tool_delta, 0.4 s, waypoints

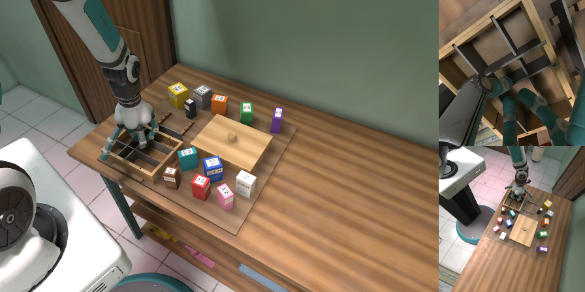R -244 612 578, -4 100 1, 90 4 -44, 16, tips 0 -12 147, 112 -36 129, 10 13 144, -14 14 147, -112 -36 129. Base. Camera 685, 0 75 67, 100 1 0

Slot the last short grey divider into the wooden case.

R538506494503496435495t500500500i500500500m499499501r505498499l500500500
